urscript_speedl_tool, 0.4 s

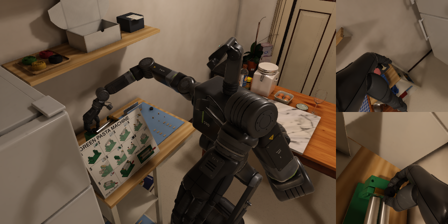R -452 947 1076, -1 100 1, -73 0 -68, 18, tips 18 29 125, 20 64 126, 4 60 125, -10 41 62, -22 41 56. L 56 468 295, 0 100 0, 77 0 63, 96, tips 15 12 123, 21 -106 124, 4 -106 125, -13 -107 122, -28 -104 102. Base. Camera 1090, -1 61 79, 100 2 0

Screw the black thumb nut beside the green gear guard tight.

speedl(in_tool([0.000, 0.000, 0.000, 0.00, 0.00, 0.00]), a=5) # right
rq_move(186) # right
set_thumb([0.001, -0.042, 0.008]) # right
set_index([0.007, 0.026, 0.005]) # right
set_middle([-0.010, 0.026, 0.005]) # right
set_ring([0.000, 0.000, 0.000]) # right
set_little([0.000, 0.000, 0.000]) # right
speedl(in_tool([0.000, 0.000, 0.000, 0.00, 0.00, 0.00]), a=5) # left
rq_move(0) # left
set_thumb([0.000, 0.000, 0.000]) # left
set_index([0.000, 0.000, 0.000]) # left
set_middle([0.000, 0.000, 0.000]) # left
set_ring([0.000, 0.000, 0.000]) # left
set_little([0.000, 0.000, 0.000]) # left
set_base([0.000, 0.000, 0.000])
